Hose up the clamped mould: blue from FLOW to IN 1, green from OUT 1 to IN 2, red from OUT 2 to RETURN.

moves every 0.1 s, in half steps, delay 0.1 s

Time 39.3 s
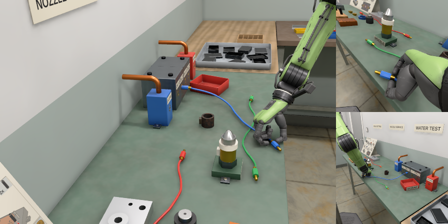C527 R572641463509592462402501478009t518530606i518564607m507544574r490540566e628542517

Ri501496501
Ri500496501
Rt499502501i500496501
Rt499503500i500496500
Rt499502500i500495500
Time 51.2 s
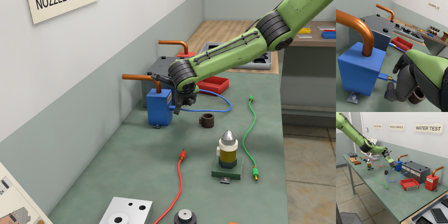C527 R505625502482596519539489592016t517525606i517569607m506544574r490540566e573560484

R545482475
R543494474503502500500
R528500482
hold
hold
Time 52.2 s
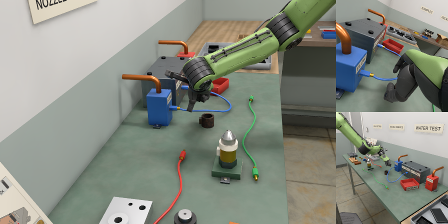C527 R515621497482596524540485590018t517524607i517570607m506544574r490540566e580562488

B509500474
B513500460
R499502502 B517499448
B521499439
B524499432
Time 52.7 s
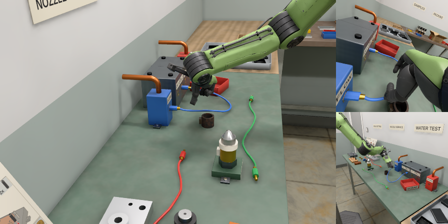C527 R521621511486596526552485584018t517524607i517570607m506544574r490540566e583562493

R500500500 B525498428
B525498424
B525498426
B524498429
B523498433
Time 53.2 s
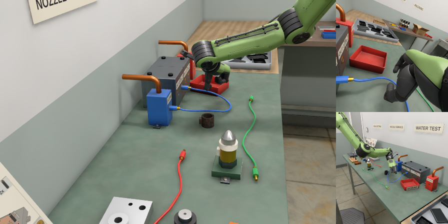C527 R538621538493596529573485567018t517524607i517570607m506544574r490540566e593561503

B520499441
B517499452
B513499463
R501498498 B509499474
B504500488
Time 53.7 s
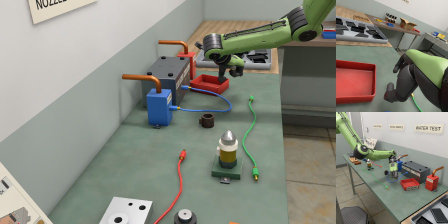C527 R553621553498596529583485553018t517524607i517570607m506544574r490540566e602562509

R498498499
hold
hold
hold
R517506480503502503500
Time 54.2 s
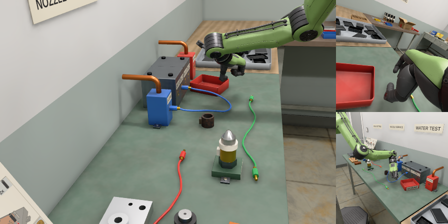C527 R554621554499596529584485551018t517524607i517570607m506544574r490540566e603562509

R535512459505502507500
R556518440507502511500
R565518432507504514500
R568516429505506515500
R559516437503506515500
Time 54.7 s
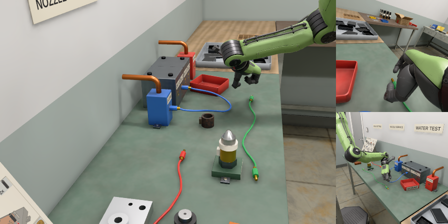C527 R567625541491594534587490548018t517524607i517570607m506544574r490540566e616563507

R537530460498504512500
R514540486495502506500
R503530497
hold
hold
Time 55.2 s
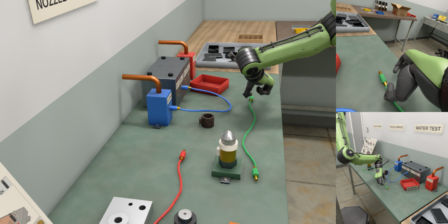C527 R574631534485593533589497546018t517524607i517570607m506544575r490540566e626564503

R498500499500500500500
R499502502
R495516509499500502500
R490532515497500503500
R491536513497500503500
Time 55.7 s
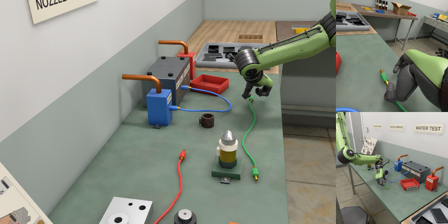C527 R573634535485593533589498546018t517524607i517570607m506544575r490540566e626565503

R495532509497500503500
R499526504497500503500
R500518500t500504500i500496500
R500508497t500505500
R500502497500500500500i500495500
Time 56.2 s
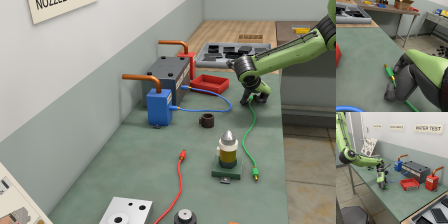C527 R572641537483594530589502546016t517525607i517568607m506544574r490540566e623566501

R501502496i501495500
Ri501495500
R503502497500500500500t500502500i501495500
R501500496t499502500i500495500
R501500496t500503500i499500500
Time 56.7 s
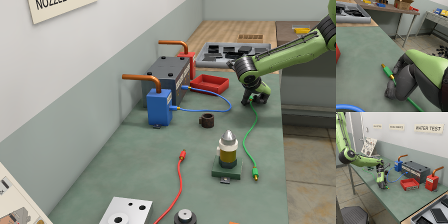C527 R572641536483594530589502546009t518529607i518562608m506544574r490540566e623566501

R503502497t500504500
Rt500504500i500502500
Rt500504500
Rt499504500
hold
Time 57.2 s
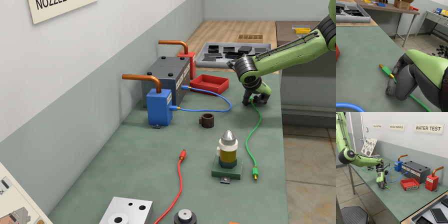C527 R572641535482594530589502546005t518534607i518562607m506544575r490540566e624567500

hold
hold
Rt500499499i500499500
Rt500504497i501494498m500500497r500500498
Rt501508494i502490495r500500497
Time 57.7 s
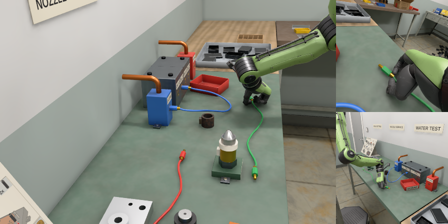C527 R572641535482594530589502546003t518535606i518562607m506544575r490540566e624567500

R500500500t501511494i502489495m500500497r500500497
Rt501508497i501492497m500500497r500500497
R500498500500500500500t501503500i500497500m500500497r500500497
R500500500t501502500m500500497r500500497
Rt501503499m500500497r500500497
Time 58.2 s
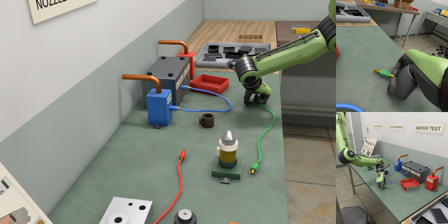C527 R572641536483594530589502546000t517538605i519558607m506544569r490540561e624567500

Ri500496498m500500497r500501497
R500496500m500500497
R498474499504498498500m500500497r500501498
R495452503505496497500m500500497r500501498
R478444520505486497500m500501498
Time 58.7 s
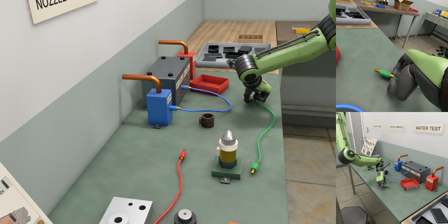C527 R572637536483594531588501547000t517537605i518558607m506544565r490541557e624566501

R459450539504476498500r500501499
R445462556504470498500r500501499
R438474563501466498500
R439480566501464498500
R440480564503464497500t501505498i501495498
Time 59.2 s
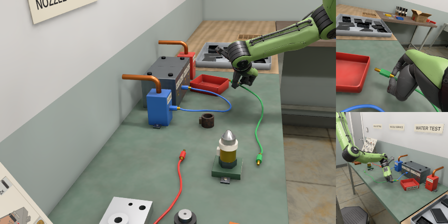C527 R559627548478593529574497567000t517537605i518558607m506545563r490543556e621561509

R441484563503464497500t501506497i501494497
R438490563501464498500t501508497i501493497
R440496564501464498500t502509496i502492496
R443502561501464498500t502510495i502491495
R449510557500466500500t502511494i502490494
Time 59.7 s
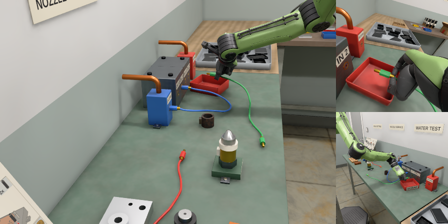C527 R542625565472593521548495588000t517538605i519557607m506545563r490543556e613556515

R456518549499472502500
R457522535497482503500i501490495
R460520519496490505500
R475510508
R494502500499500502500
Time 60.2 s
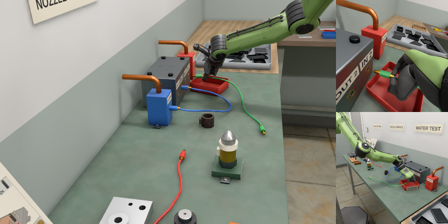C527 R530629575467593513531497595000t516538605i519557607m506545563r490543556e601557514

Rt502507497i501493497
Rt502504499i501496499m500501499
Ri501496498
Ri501495498
R498500499
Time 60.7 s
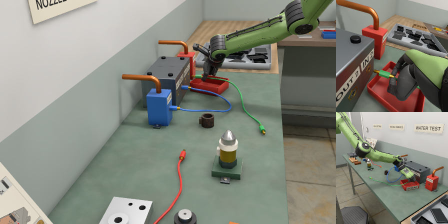C527 R530630575466593513531498595000t517538606i519558608m506546562r490543556e601557514

hold
hold
hold
R497498500
R492498501500498500500
R489498501
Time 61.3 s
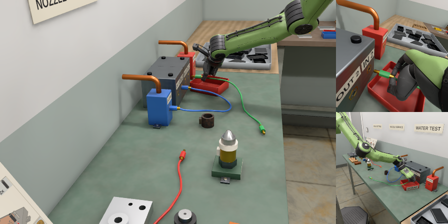C527 R530629575466593513531498595000t517537606i519558608m506546562r490543556e600557514

R490498502
R490498502
R489498504499498502500
R489498504
R490500502
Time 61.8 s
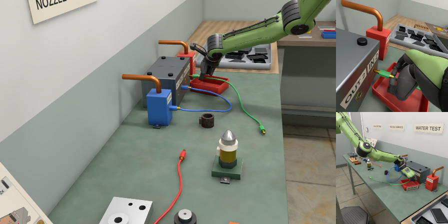C527 R527629575466593512530498595000t517537606i519558608m506546562r490543556e598557514

R490498499
R489496501
R486496501499500502500t502507497i501494497
R483498501t502508496i501493496
R482498500t502509495i501491495
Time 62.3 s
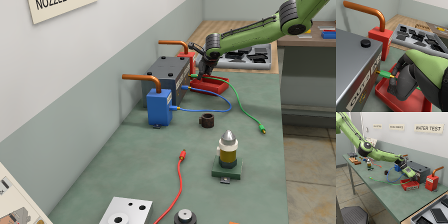C527 R525629576466593512530499595000t516538606i518558608m506546562r490543556e595557513

R482496500t503510495i502490495
R482496500t503511494i502489494
Rt503512494
hold
hold
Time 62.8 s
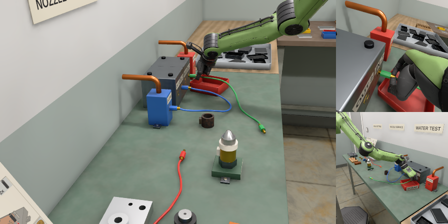C527 R524629576466593511530500595000t516539605i518557607m506546562r490543556e593557513

R484498500500500500500t504513493i503487493m500499501
R479498497499500502500t504515491i503485491
R473496498499498502500
R470494498499498502500
R464492499
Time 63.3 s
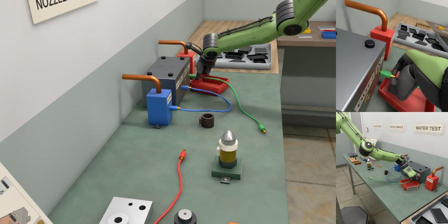C527 R523629576466593511531500595000t516539605i519558607m506545563r490543556e592557512

R462490499499496502500
R462490502
R463490503
R466492506
R471492504
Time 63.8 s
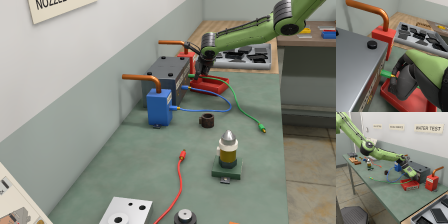C527 R522629576466594510531501595000t516540605i519558607m506545563r490543556e589557512

hold
hold
R479492500
R487494500503496503500
R493498499
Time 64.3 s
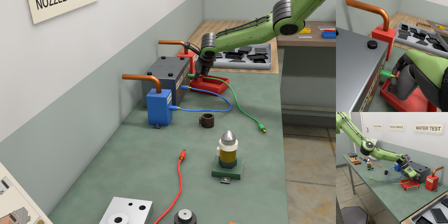C527 R522629576466594510531501595000t516540604i519558607m506545563r490543556e589557512

R500500497
R503500497
R503500497501500498500
R504500498
hold
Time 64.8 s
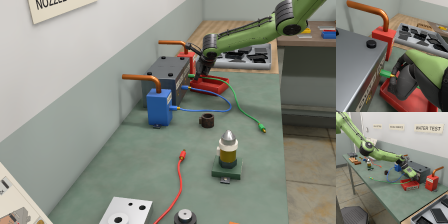C527 R523629576465593511529500596000t517540605i519558607m506545563r490543556e592557512

R504500498
hold
hold
R501500498t502509495i501490494m500500502r500499502
R497500497500500500500t501498500i500500499m500499507r500499505
R497500497t500490502i498507501m500500508r500499507
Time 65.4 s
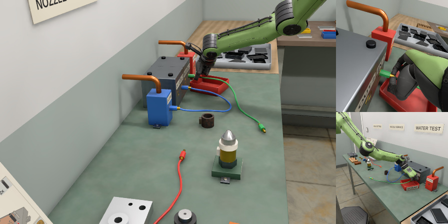C527 R523629576465593511530500596000t517539605i519557607m506545563r490543556e592557513

Rt500489503i499508501m500499507r500500507
R498500499500500500500t500489503i499508501m500501504r500499505
R500496500t500496500i500503500m500500502r500499504
R510480498504502498500m500500502
R519460493507500498500t500501499
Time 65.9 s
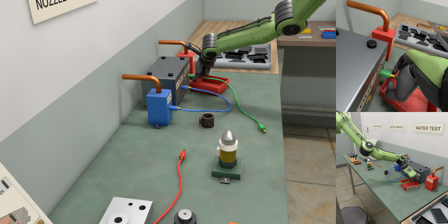C527 R522629576465593511530500595013t517527608i518567608m506544573r490541565e592557512

R522448480511492496500
R523446464512484495500
R514456449511476493500
R506464440508468494500
R503464437506464492500
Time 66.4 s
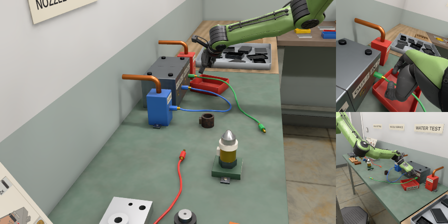C527 R528617569468593516520490598012t517528607i518566608m506544574r490541566e607554518

R506462437508464491500
R508462436506464492500
R509462434506464492500
R507462433506464492500
R507462433508466491500
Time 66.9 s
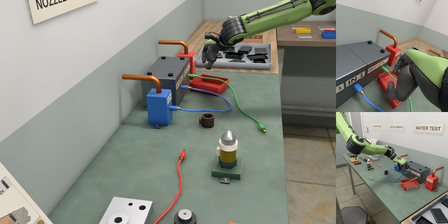C527 R530606552470594513486482597012t517528607i518566608m506544574r490541566e619544525

R507462433508466491500
R508464436506466492500
R507470443506470492500
R505474451504476493500
R503486471503486497500
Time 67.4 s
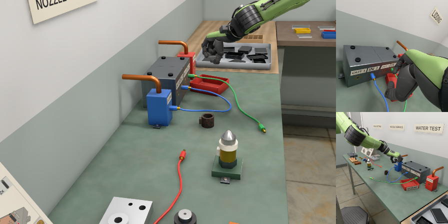C527 R532596535474596510455479587012t517528607i518566608m506544574r490541566e622531533

hold
hold
R500502500500500500500
hold
R501500498
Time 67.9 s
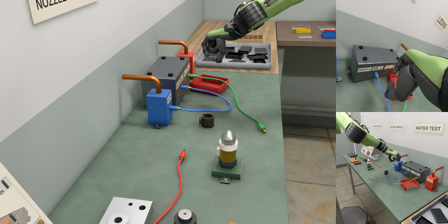C527 R532594532475596509449479584012t517528607i518566608m506544574r490541566e622528534

B499500501
B492500508
B480500522
R503498500 B465499538
R505496497 B453498551
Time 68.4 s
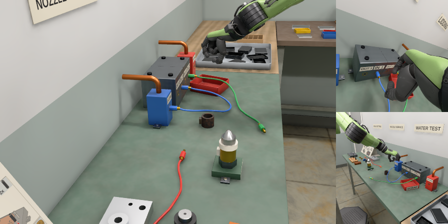C527 R532595530475596509448479583012t517528607i518566608m506544574r490541566e623528534

B445497559
B440496564
B440496564
B443497558
B451498550
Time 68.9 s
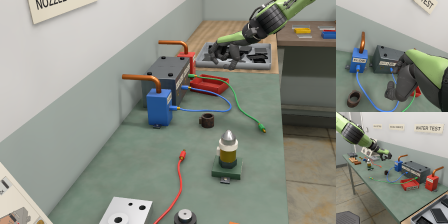C527 R539594508473596503431479569012t517528607i518566608m506544574r490541566e626529533

B462498540
B475499527
B490499510
R494504500
hold
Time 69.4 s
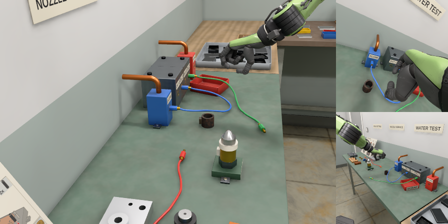C527 R546594498473596500423478559012t517528607i518566608m506544574r490541566e628529533

hold
hold
hold
hold
hold
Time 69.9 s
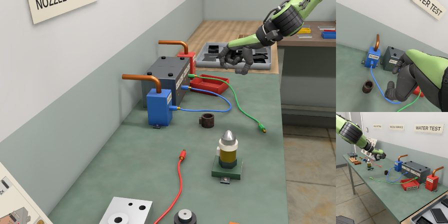C527 R545594499473596500423479560012t517528607i518566608m506544574r490541566e628528533

hold
hold
B500500500
R501508498e500508500
R500522500e500522500
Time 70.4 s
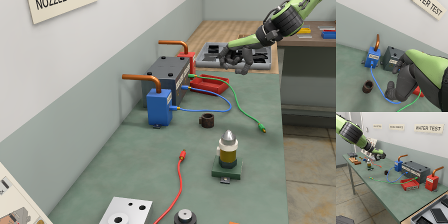C527 R545594498473596500423479560012t517528607i518566608m506544574r490541566e628528533

R500538500e501538498
R500550500e505552497
R501558498e508564494
R501552498e507556495
R501548498e501548498
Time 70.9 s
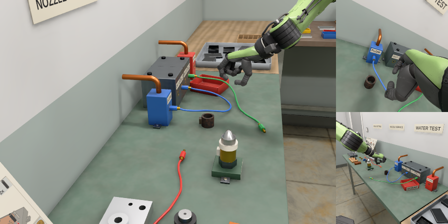C527 R545605499474597500422479560012t517528607i518566608m506544574r490541566e629539532

R500546500e500546500
R500546500e500544500
R501544498e500544500
R501538498e495534503
R501524498e492520506
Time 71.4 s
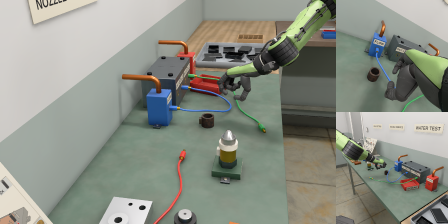C527 R545618499474597500422479560012t517528607i518566608m506544574r490541566e629552532

hold
R500500500
hold
hold
R500506494497492500500
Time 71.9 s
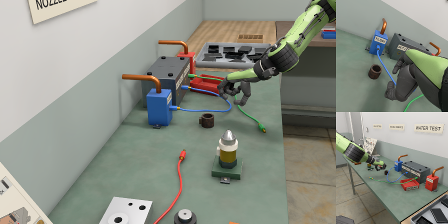C527 R545621498473596500423478559012t517528607i518566608m506544574r490541566e628554533

R496510489496482499500
R493512486493476499500
R493512484490472497500
R493512481488468495500
R493510481487468494500
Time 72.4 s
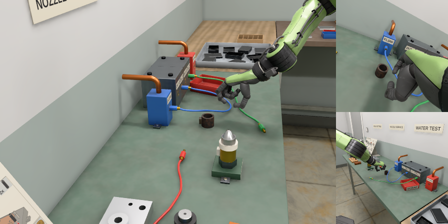C527 R544623495475596491413482547012t517528607i518566608m506544574r490541566e625547535

R493510481488468492500
R494510482488468492500
R496508483487468491500
R499506486485468490500
R502504488485468490500
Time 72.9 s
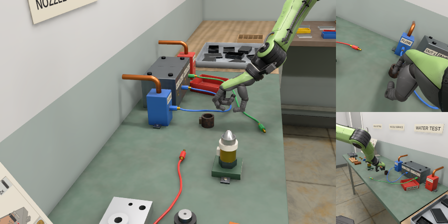C527 R543626490485596475403491523012t517528607i518566608m506544574r490541566e616535536

R505502491487470491500
R509500492487470491500
R515498495485470490500
R523500498485468490500
R531502503485468493500
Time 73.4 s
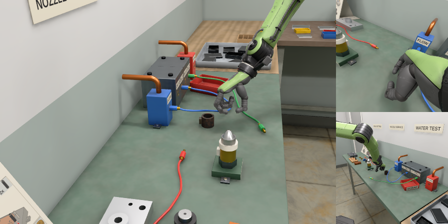C527 R546626487505591460400502492012t517528607i518566608m506544574r490541566e611529534

R543506511485468493500
R557512517485470493500
R566520522490474494500
R570526523494480495500
R555528515498490499500
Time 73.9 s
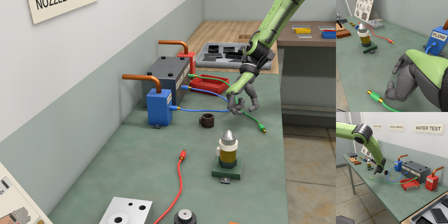C527 R559629490523585453407506464012t517528607i518566608m506544574r490541566e613530535

R536528504506500502500
R517518499
hold
hold
hold
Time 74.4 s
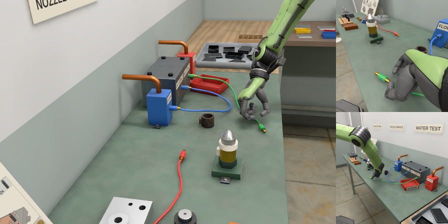C527 R568634492525586455408506461012t517528607i518566608m506544574r490541566e617533536

hold
R502506491503504503500
R504514485509508505500
R506522484512512508500
R506526487515518510500
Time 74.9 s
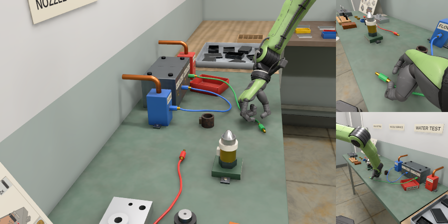C527 R568636491522588457407506464012t517528607i518566608m506544574r490541566e618534536

R505522491512518510500
R504516495507514511500
R501510498502508507500
hold
hold
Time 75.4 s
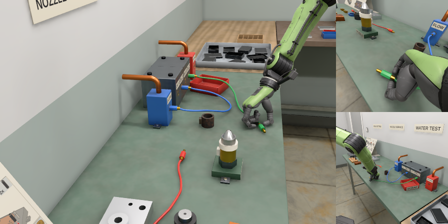C527 R569641489509592462403500477012t517528606i518566608m506544574r490541566e628541537

Rt500503500i500496500
Rt500504500i500495500
hold
Rt500503500i501495500
Ri501496500
